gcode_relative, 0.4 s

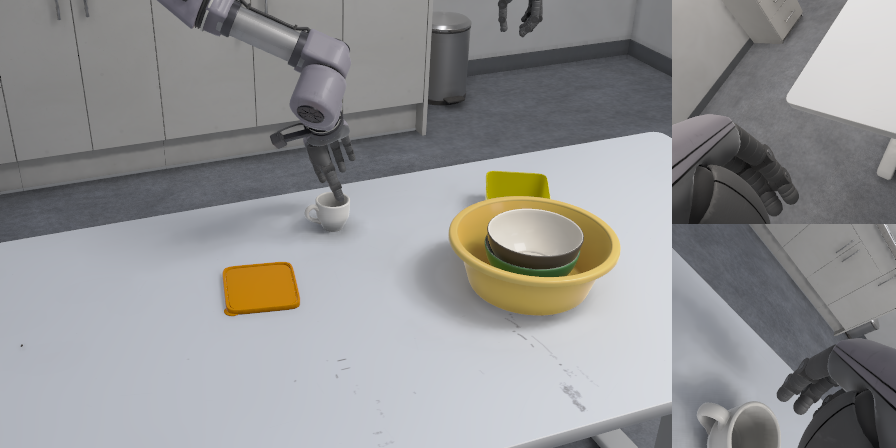R 66 -210 95, 30 3 -95, -36 93 -9, 79, tips 15 0 125, 25 94 126, 5 94 126, -15 93 122, -38 92 108. L 380 359 210, -17 -1 -98, -98 0 17, 26, tips 15 -27 124, 22 -67 125, 5 -68 125, -13 -67 122, -32 -68 110. Base. Camera 275 -1560 801, -13 86 -50, 99 15 0

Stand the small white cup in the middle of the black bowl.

T1 G91 G1 X-4.2 Y11.5 Z-37.5 A3.7 B1.7 C-0.2 S75.3
T1 M100 (thumb) 0.1 -1.3 -0.6
T1 M100 (index) -0.4 -1.4 -0.5
T1 M100 (middle) 0.0 0.0 -1.0
T1 M100 (little) 0.2 -2.0 1.0
